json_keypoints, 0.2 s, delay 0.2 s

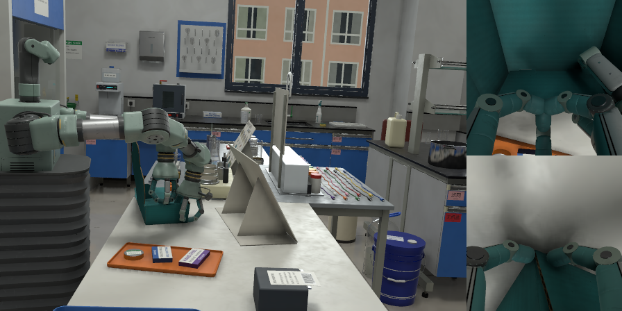R 535 -67 858, -19 -6 -98, -97 -12 19, 18, tips 0 -21 134, 12 5 131, -16 2 134. L 466 -73 922, -2 -13 -99, 83 54 -9, 0, tips 0 6 130, 6 -3 131, -5 -4 130. Base. Camera 278 -1675 1389, 25 95 -17, 97 -25 5
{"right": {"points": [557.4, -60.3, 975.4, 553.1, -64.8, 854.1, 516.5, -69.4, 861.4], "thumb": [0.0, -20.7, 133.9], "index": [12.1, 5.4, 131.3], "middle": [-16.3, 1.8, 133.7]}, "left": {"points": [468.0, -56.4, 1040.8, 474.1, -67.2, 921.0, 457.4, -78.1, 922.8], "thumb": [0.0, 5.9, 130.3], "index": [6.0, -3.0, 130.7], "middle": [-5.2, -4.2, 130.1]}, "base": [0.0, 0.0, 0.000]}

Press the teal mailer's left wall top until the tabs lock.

{"right": {"points": [557.6, -60.9, 978.7, 545.2, -66.0, 858.9, 523.3, -68.8, 863.4], "thumb": [0.0, -10.2, 127.6], "index": [0.1, -3.1, 120.8], "middle": [-2.7, 0.8, 124.3]}, "left": {"points": [467.6, -54.9, 1020.2, 476.5, -60.4, 899.7, 450.7, -77.4, 902.6], "thumb": [0.0, -8.6, 119.9], "index": [-14.8, 8.2, 113.3], "middle": [13.7, 8.2, 113.8]}}
